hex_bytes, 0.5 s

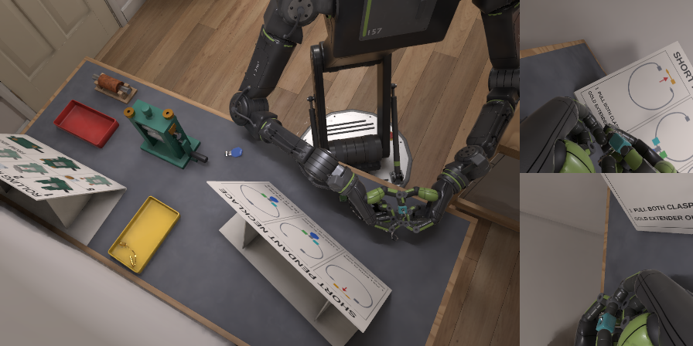R 233 908 307, 100 2 -4, -4 59 -81, 5, tips 17 32 106, 19 60 108, 7 45 63, -10 43 56, -22 41 51. L 216 926 310, -100 1 -4, -4 -23 97, 6, tips 18 -32 106, 18 -62 107, 6 -43 74, -10 -40 66, -22 -39 60. Base. Camera 1871, -11 90 42, 99 12 0

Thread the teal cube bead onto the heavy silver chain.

800800800800800800FFF8008008008008008008008008008008008008008008008077FC800800800800EEA800800800800800800800800800800800800800800800800800800
